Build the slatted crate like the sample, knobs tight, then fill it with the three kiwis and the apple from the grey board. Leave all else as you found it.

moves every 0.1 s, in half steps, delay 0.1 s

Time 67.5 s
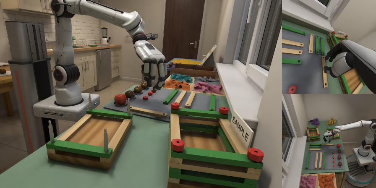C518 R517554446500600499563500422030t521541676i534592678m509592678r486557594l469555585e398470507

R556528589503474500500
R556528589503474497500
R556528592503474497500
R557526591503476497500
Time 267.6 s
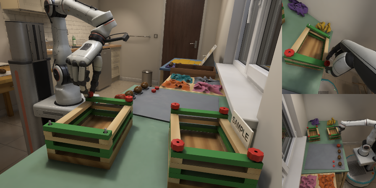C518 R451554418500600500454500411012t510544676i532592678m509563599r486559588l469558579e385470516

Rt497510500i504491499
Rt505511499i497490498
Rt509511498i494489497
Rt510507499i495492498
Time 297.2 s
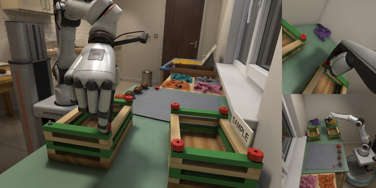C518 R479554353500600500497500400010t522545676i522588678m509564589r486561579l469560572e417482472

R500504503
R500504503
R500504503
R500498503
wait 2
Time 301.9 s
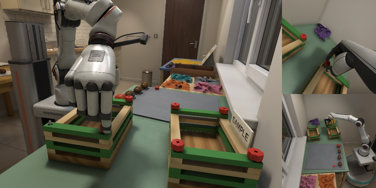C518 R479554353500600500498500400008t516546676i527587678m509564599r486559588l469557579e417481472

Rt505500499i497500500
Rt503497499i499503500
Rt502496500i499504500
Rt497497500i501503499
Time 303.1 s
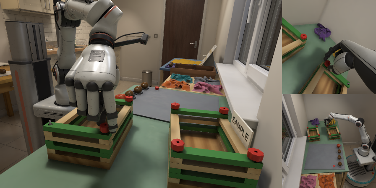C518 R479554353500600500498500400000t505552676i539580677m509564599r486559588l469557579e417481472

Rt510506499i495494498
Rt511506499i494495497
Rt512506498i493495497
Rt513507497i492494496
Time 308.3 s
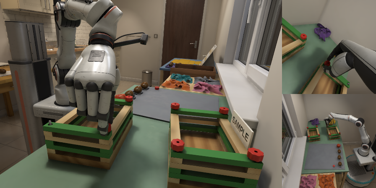C518 R479554353500600500498500400015t524542676i522592678m509564599r486559588l469557579e417481472

Rt481508500i517493500
Rt488510500i512491500
Rt497510499i503491499
Rt506511499i496489498
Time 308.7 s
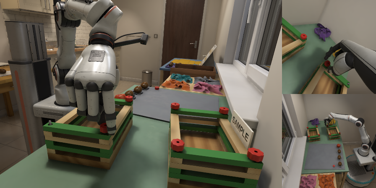C518 R479554353500600500498500400006t504548676i540586678m509564599r486559588l469557579e417481472

Rt509511499i494489497
Rt510507499i495493498
Ri495494498
Rt511506498i495495497
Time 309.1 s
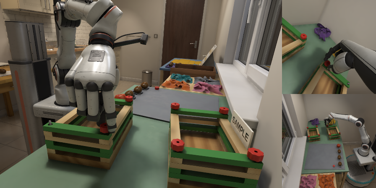C518 R479554353500600500498500400000t505552676i538580677m509564599r486559588l469557579e417481472

Rt512507498i494495497
Rt513507497i493494496
Rt513508497i492493497
Rt513509497i492492497
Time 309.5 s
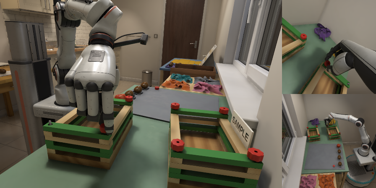C518 R479554353500600500498500400005t511548676i532585678m509564599r486559588l469557579e417481472

Rt512511497i494490497
hold
Rt504500500i498501500
Rt503496499i499504499
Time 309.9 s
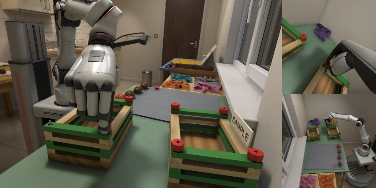C518 R479554353500600500498500400010t521545676i522588678m509564599r486559588l469557579e417481472

Rt501496499
Rt495497499i504502499
Rt487501500i512499500
Rt482506500i517494500
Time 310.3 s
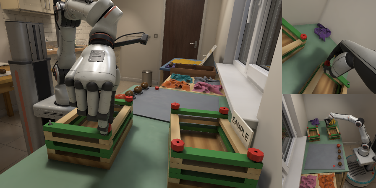C518 R479554353500600500498500400015t522541675i523592677m509564599r486559588l469557579e417481472

Rt484509500i515492500
Rt493510500i506491500
Rt502510500i498490499
Rt508511499i494489498
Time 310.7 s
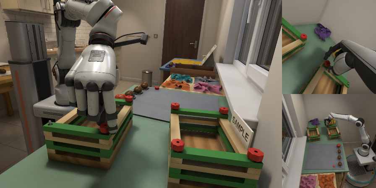C518 R479554353500600500498500400003t503549676i541584677m509564599r486559588l469557579e417481472

Rt510508499i495492498
Rt510507499i495493498
Rt511506499i495494497
Rt512506498i494494497
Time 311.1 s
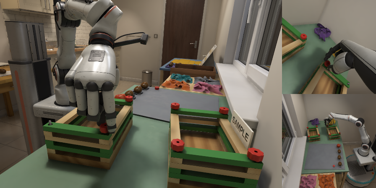C518 R479554353500600500498500400000t506552676i538581678m509564599r486559588l469557579e417481472

Rt513507497i493494496
Rt514508497i492493496
Rt514509497i492491497
Rt513511497i493490497
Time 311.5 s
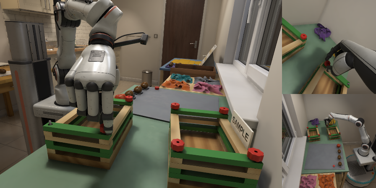C518 R479554353500600500498500400008t513546676i531587678m509564599r486559588l469557579e417481472

Rt510512496
Rt504501499i497500499
Rt502498499i499502500
Rt501496500i499504500
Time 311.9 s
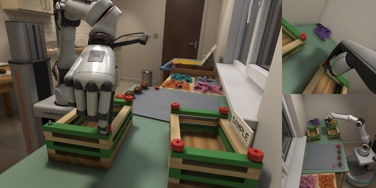C518 R478554353500600500498500400010t523545676i522589678m509564599r486559588l469557579e417481472

Rt498497500i501503500
Rt490499500i509501500
Rt483504500i515496500
Rt482509500i517492500
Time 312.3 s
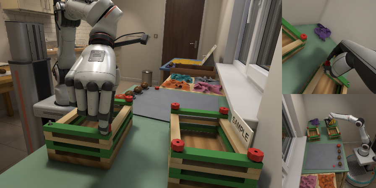C518 R479554353500600500498500400015t517541676i528592678m509564599r486559588l469557579e417481472

Rt489510499i510491499
Rt499510499i502491498
Rt507511499i495489498
Rt509511499i494489498
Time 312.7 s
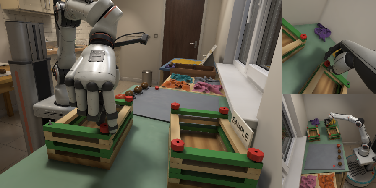C518 R479554353500600500498500400001t503551675i541582677m509564599r486559588l469557579e417481472

Rt510507500i495494499
Rt510506499i495494497
Rt511506499i494495497
Rt512506498i493494497
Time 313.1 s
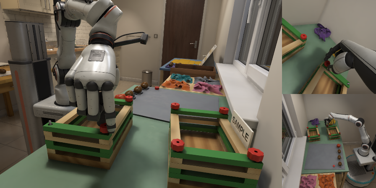C518 R479554353501600500498500400000t506551676i537581678m509564599r486559588l469557579e417481472

Rt513507497i493494497
Rt514508497i493493497
Rt513510496i493491496
Rt512511497
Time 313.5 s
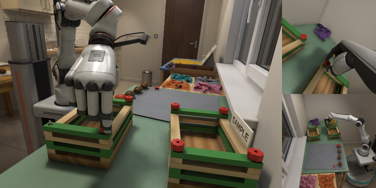C518 R479554353500600500498500400007t514546676i529587678m509564599r486559588l469557579e417482472

Ri498489497
Rt504499500i498501500
Rt503496499i499504500
Rt501496499
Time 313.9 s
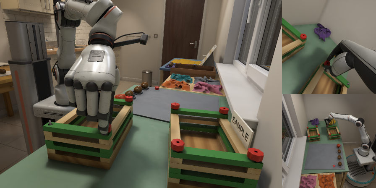C518 R479554353500600500498500400010t522545676i522589678m509564599r486559588l469557579e417481472

Rt493497500i505502500
Rt485502500i513498500
Rt481507500i517493500
Rt486510500i513491500
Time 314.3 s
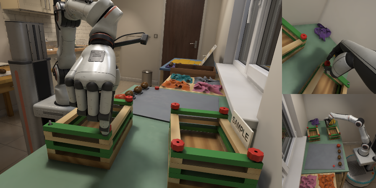C518 R479554353500600500498500400015t516541676i528592678m509564599r486559588l469557579e417481472

Rt495510500i505491499
Rt504511499i497490498
Rt509511499i494489497
Rt510507499i495492498
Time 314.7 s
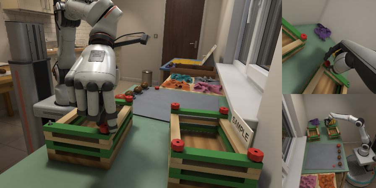C518 R479554353500600500498500400000t504552676i540581677m509564599r486559588l469557579e417481472

Rt510506499i495493497
Rt511506499i495494497
Rt512506498i494494497
Rt513507498i493493497
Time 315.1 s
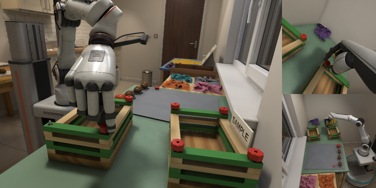C518 R479554353500600500498500400002t507550676i536583678m509564599r486559588l469557579e417481472

Rt514508497i492493497
Rt514510496i492491496
Rt512511496i493490496
Rt510512496
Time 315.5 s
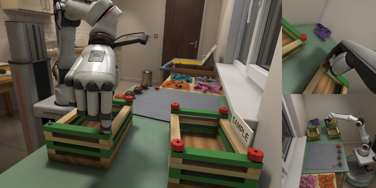C518 R479554353500600500498500400009t517545676i527588678m509564599r486559588l469557579e417481472

Rt504500500i498500500
Rt502497500i499503500
Rt501496500i499504500
Rt497497499i503503499
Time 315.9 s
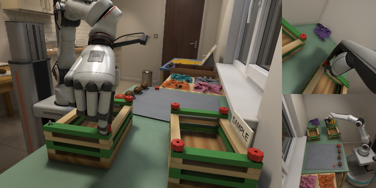C518 R479554353500600500498500400012t523543676i522590678m509564599r486559588l469557579e417481472

Rt488500500i510500500
Rt482505500i516495500
Rt482509500i516492500
Rt491510499i509491499
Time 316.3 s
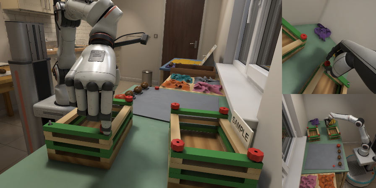C518 R479554353500600500498500400014t512542676i532591678m509564599r486559588l469557579e417481472

Rt501510499i500491498
Rt508511499i494489498
Rt509511499i494490498
Rt510507500i496494499
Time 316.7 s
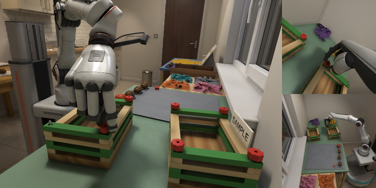C518 R479554353500600500498500400000t505552675i539580677m509564599r486559588l469557579e417481472

Rt510506499i495494498
Rt512506498i494495497
Rt513506498i493495497
Rt514507497i493494496
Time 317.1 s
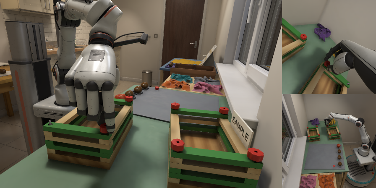C518 R479554353501600500498500400002t508550676i535583678m509564599r486559588l469557579e417481472

Rt514508497i493492497
Rt513510497i493491497
Rt511511497i495490497
Rt509512496
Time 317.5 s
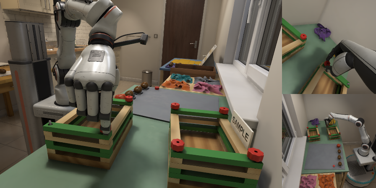C518 R479554353500600500498500400009t518545676i526588678m509564599r486559588l469557579e417481472

Rt504498499i499502500
Rt502496500i499504500
Rt499496500i500504500
Rt492498500i507501499
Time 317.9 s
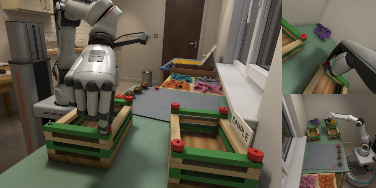C518 R479554353500600500498500400013t524543676i522591678m509564599r486559588l469557579e417481472

Rt484503500i514497500
Rt481508500i517492500
Rt487509500i512491500
Rt497510499i503491499
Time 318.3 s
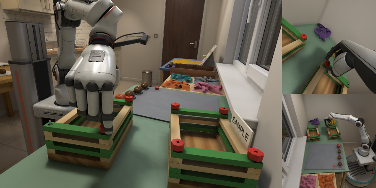C518 R479554353500600500498500400011t508544676i536589678m509564599r486559588l469557579e417481472

Rt506511499i496490498
Rt509511499i494489497
Rt510507500i495493498
Rt510507499i495493497
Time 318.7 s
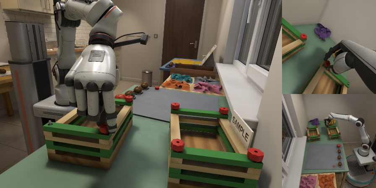C518 R479554353500600500498500400000t505552676i539581677m509564599r486559588l469557579e417481472

Rt511506498i494494497
Rt512506498i493494497
Rt513507497i492493496
Rt514509497i493492496
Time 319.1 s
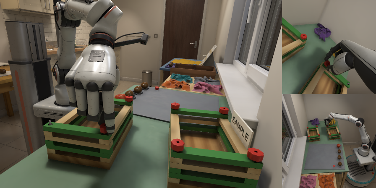C518 R479554353500600500498500400004t509548676i534585678m509564599r486559588l469557579e417482472

Rt513510496i493491496
Rt511512496i494489497
Rt509512496i497489497
Rt503500500i498501500
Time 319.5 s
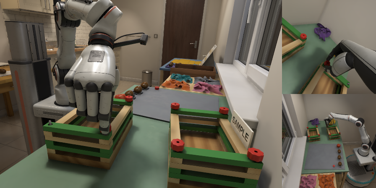C518 R479554353500600500498500400010t521545676i524588678m509564599r486559588l469557579e417482472

Rt502496500i500504500
Ri499504500
R500498503t495497500i504502500
Rt486501500i511499500
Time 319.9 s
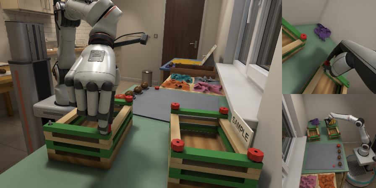C518 R479554353500600500498500400014t524542676i522592678m509564599r486559588l469557579e417481472

Rt481506500i517494500
Rt484509500i515492500
Rt493510499i507491499
Rt503511499i499490498
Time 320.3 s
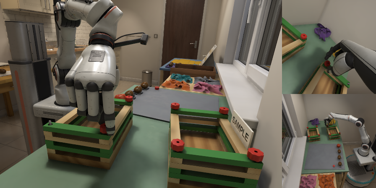C518 R479554353500600500498500400008t505546676i539587678m509564599r486559588l469557579e417481472

Rt508511498i494489497
Rt510507500i494492498
Rt510506499i495494498
Rt510506499i495494498
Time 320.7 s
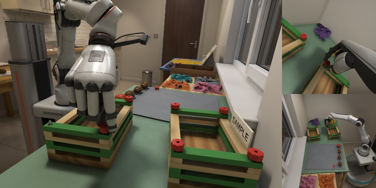C518 R479554353500600500498500400000t505553676i538580677m509564599r486559588l469557579e417481472

Rt511506498i494494497
Rt512507498i493494497
Rt514507497i493494496
Rt514509497i493492497
